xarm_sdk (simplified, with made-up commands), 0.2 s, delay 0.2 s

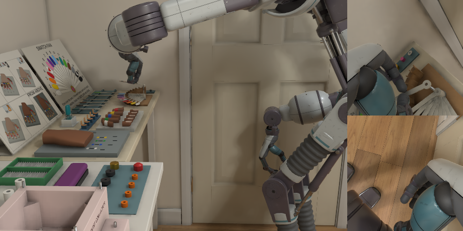R 166 -155 446, -62 -13 -77, 75 17 -63, 37, tips 21 29 153, 30 87 155, 6 87 154. L 745 192 858, 15 4 -99, -37 93 -1, 0, tips 24 -46 133, 27 -70 135, 9 -54 86. Base. Camera -383 1488 1204, 55 -79 -28, -82 -57 -2
right.set_servo_cartesian([166.3, -155.3, 445.8, -140.7, -0.7, 102.4])
right.set_gripper_position(267)
right.move_thumb(21.3, 29.2, 153.3)
right.move_index(29.7, 86.9, 154.6)
right.move_middle(6.0, 87.0, 154.4)
left.set_servo_cartesian([744.8, 192.2, 858.0, -179.2, 8.7, -158.4])
left.set_gripper_position(0)
left.move_thumb(24.1, -45.6, 133.0)
left.move_index(27.2, -69.8, 134.9)
left.move_middle(8.7, -54.2, 85.6)
base.move(0.0, 0.0, 0.0)

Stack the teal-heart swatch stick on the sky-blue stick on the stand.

right.set_gripper_position(264)
right.move_thumb(21.5, 29.2, 153.3)
right.move_index(29.6, 86.9, 154.0)
right.move_middle(6.0, 87.1, 154.4)
left.set_servo_cartesian([745.2, 191.1, 853.9, -179.2, 8.7, -158.4])
left.move_thumb(24.7, -47.6, 131.9)
left.move_index(27.2, -67.9, 134.0)
left.move_middle(8.7, -54.2, 85.5)
